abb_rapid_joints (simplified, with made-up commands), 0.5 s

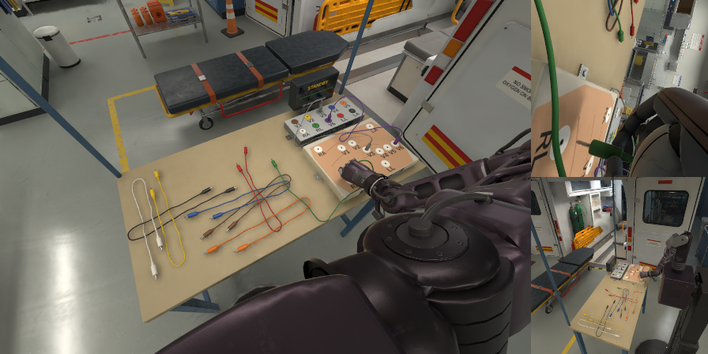R joints 49 92 -118 109 -66 -49 87, 332 -463 930, 55 -62 -56, 76 65 3, 3, tips 14 26 91, 16 45 93, 6 38 53, -9 36 47, -18 35 43. Torso joints 786. Base. Head -28 57. Camera 111 -37 1494, 48 -25 -84, -47 -88 0
MoveAbsJ [49.4,92.1,-118.2,109.3,-66.0,-48.6,86.5], v10, fine, tool0;
g_MoveTo 3.3;
Set_thumb [13.9,25.6,90.7];
Set_index [16.4,45.1,93.0];
Set_middle [5.6,37.8,52.7];
Set_ring [-8.5,36.1,47.0];
Set_little [-18.0,35.0,42.9];
Set_torso [786.4];
Set_base [0.0,0.0,0.0];
Set_head [-28.0,57.1];

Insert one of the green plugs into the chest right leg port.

MoveAbsJ [47.9,91.1,-119.6,107.8,-68.7,-51.9,89.8], v30, fine, tool0;
g_MoveTo 0.0;
Set_thumb [14.8,31.6,87.7];
Set_index [17.6,34.1,85.8];
Set_middle [5.6,37.8,52.6];
Set_ring [-8.8,35.4,47.4];
Set_little [-17.5,34.3,43.0];
Set_base [0.0,-0.1,0.0];
Set_head [-27.9,57.1];
